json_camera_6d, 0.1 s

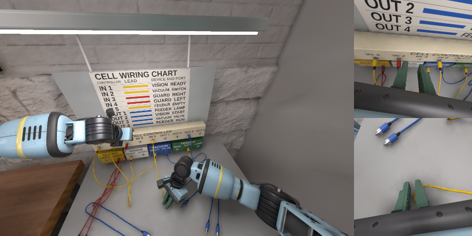R -49 389 535, -38 90 22, -66 -43 62, 11. L -233 89 557, 0 24 97, 100 -1 0, 21. Base. Head 0 34. Camera 642, 0 -83 -56
{"right": {"position": [-0.049, 0.389, 0.535], "rotation": [-0.650, -0.088, -0.755, -0.659, -0.429, 0.618], "gripper": 0.011}, "left": {"position": [-0.233, 0.089, 0.557], "rotation": [-0.011, -0.971, 0.240, 1.000, -0.011, 0.002], "gripper": 0.021}, "base": [0.000, 0.000, 0.000], "head": [0.000, 0.600]}

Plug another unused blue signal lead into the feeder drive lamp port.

{"right": {"position": [-0.048, 0.388, 0.534], "rotation": [-0.650, -0.089, -0.755, -0.658, -0.432, 0.617], "gripper": 0.019}, "left": {"position": [-0.233, 0.088, 0.556], "rotation": [-0.011, -0.971, 0.239, 1.000, -0.010, 0.002], "gripper": 0.021}, "base": [0.000, 0.000, 0.000], "head": [0.000, 0.601]}
